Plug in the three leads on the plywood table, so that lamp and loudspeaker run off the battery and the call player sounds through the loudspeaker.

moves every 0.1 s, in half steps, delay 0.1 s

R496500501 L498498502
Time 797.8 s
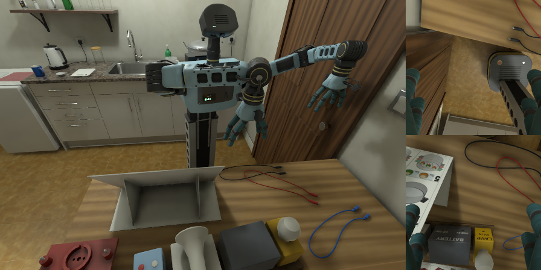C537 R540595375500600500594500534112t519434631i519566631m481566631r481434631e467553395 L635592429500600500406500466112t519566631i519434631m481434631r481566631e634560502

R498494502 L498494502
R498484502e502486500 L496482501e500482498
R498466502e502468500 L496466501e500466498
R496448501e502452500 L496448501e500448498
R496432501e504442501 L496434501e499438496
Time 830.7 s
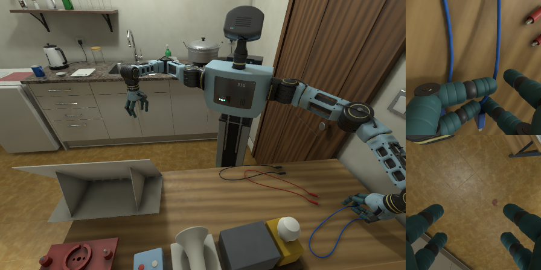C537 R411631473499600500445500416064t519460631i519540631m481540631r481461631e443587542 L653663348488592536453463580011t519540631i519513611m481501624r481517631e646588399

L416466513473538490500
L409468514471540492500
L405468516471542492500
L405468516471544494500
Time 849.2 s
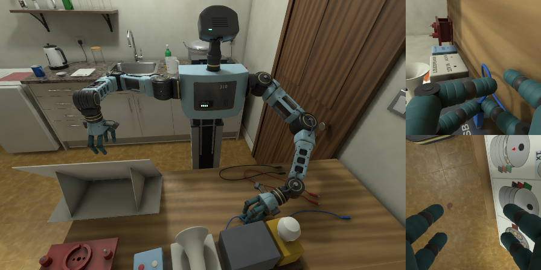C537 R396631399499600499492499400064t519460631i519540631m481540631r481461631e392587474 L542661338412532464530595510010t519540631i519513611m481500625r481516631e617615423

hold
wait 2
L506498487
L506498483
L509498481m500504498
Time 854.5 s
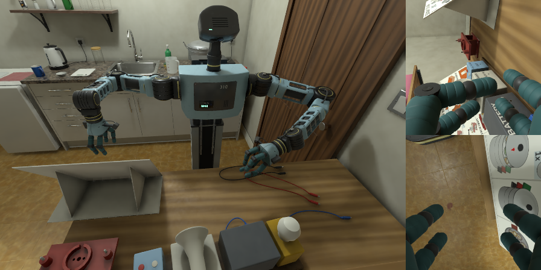C537 R397631399499600500492500400064t519460631i519540631m481540631r481461631e392587474 L541623366412531463530595510010t519540631i519513611m481500625r481534631e638592444

hold
hold
hold
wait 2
L502498502
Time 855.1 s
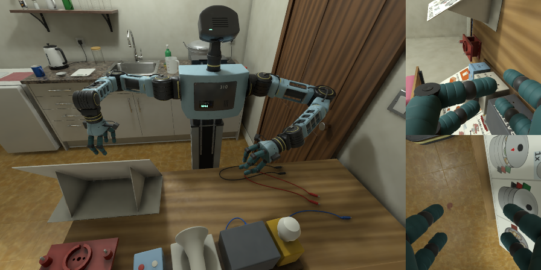C537 R397631399499600500492500400064t519460631i519540631m481540631r481461631e392587475 L541621367412531464529595510010t519540631i519513611m481500625r481534631e638591445

L504496499500498502500
L508488487499492506500
L518476468496482512500e502492502
L532462444496470518500e502492502
L551452420495456522500e502488502
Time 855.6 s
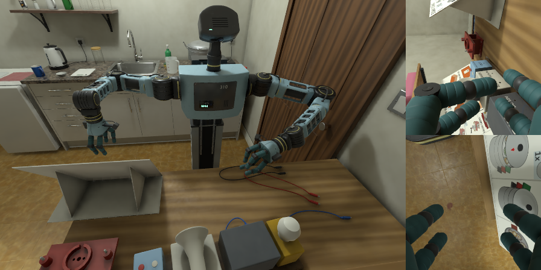C537 R397631399499600500492500400064t519460631i519540631m481540631r481461631e392587474 L542620365413529461527596510010t519540631i519513611m481500625r481534631e638591445

L576450399497442524500e501494504
L606454383501428524500e503492506
L640466375505416521500e503490508
L670486377516406516500e503492508
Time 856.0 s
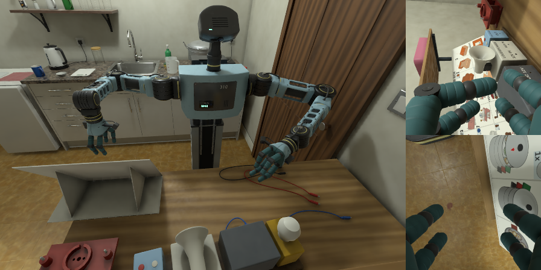C537 R397631399499600500492500400064t519460631i519540631m481540631r481461631e392587475 L551612350423518439512598514010t519540631i519513611m481500625r481534631e638589445

L698514393529400510500e503490508
L712550421546400502500e505488511
L722584457563402494500e503490508
L760620490580400478500e501494504
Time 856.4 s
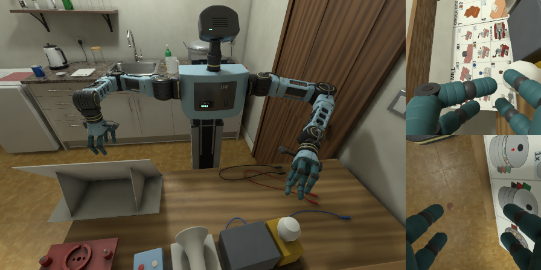C537 R397631399499600500492500400064t519460631i519540631m481540631r481461631e392587475 L580612332460522411495596527010t519540631i519513611m481500625r481534631e639588447

L800644532596398462500
L819654587613402452500
L800642642627414458500
L750614686633428473500
